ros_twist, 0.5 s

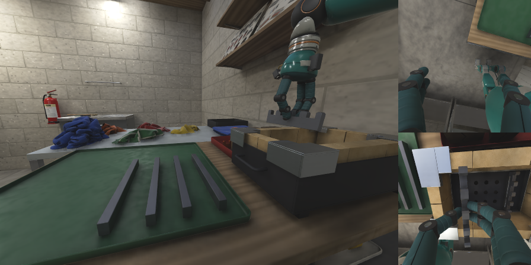R 402 -412 186, 1 7 -100, -20 -98 -7, 5, tips 0 -10 145, 12 12 146, -12 12 146. L 301 364 303, 0 0 -100, 0 -100 0, 126, tips 0 75 145, 12 -74 147, -12 -74 147. Base. Head -26 12. Camera 188 -41 209, 88 -43 -20, -43 -90 0

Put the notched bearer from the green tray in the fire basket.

right_twist: {linear: {x: -0.007, y: 0.011, z: -0.166}, angular: {x: 0.00, y: 0.00, z: -0.01}}
right_gripper: {position: 0.000}
right_thumb: {thumb_x: 0.000, thumb_y: 0.000, thumb_z: 0.000}
right_index: {index_x: 0.000, index_y: 0.000, index_z: 0.000}
right_middle: {middle_x: 0.000, middle_y: 0.000, middle_z: 0.000}
left_twist: {linear: {x: 0.000, y: 0.000, z: 0.000}, angular: {x: 0.00, y: 0.00, z: 0.00}}
left_gripper: {position: 0.126}
left_thumb: {thumb_x: 0.000, thumb_y: 0.000, thumb_z: 0.000}
left_index: {index_x: 0.000, index_y: 0.000, index_z: 0.000}
left_middle: {middle_x: 0.000, middle_y: 0.000, middle_z: 0.000}
cmd_vel: {linear: {x: 0.000, y: 0.000}, angular: {z: 0.000}}
head: {pan: 0.00, tilt: 0.00}
